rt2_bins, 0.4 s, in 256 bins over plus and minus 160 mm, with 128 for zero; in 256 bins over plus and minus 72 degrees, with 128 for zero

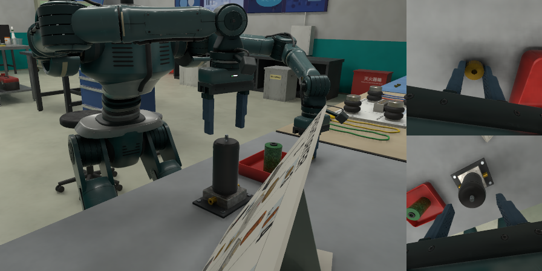R 492 8 182, 0 -1 -100, 1 -100 1, 74. L 437 378 15, 0 0 -100, 1 -100 0, 31. Base. Camera 1022 -421 381, -78 55 -31, 57 82 1

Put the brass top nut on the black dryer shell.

0 123 79 161 128 128 128 83 128 128 128 128 128 128 196 128 128 128
